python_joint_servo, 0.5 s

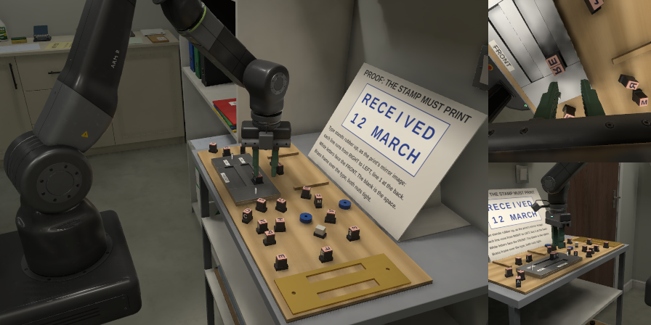R joints -16 38 95 0 47 -48, 516 63 71, 0 1 -100, 90 -44 0, 30. Torso joints 485. Base. Camera 108 -727 554, 36 81 -46, 91 -41 0
arm.servo_j([-0.275, 0.657, 1.659, 0.008, 0.822, -0.844])
arm.gripper.move(0.030)
torso.move(0.485)
base.move(0.000, 0.000, 0.000)

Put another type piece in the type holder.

arm.servo_j([-0.106, 0.673, 1.662, 0.001, 0.809, -0.382])
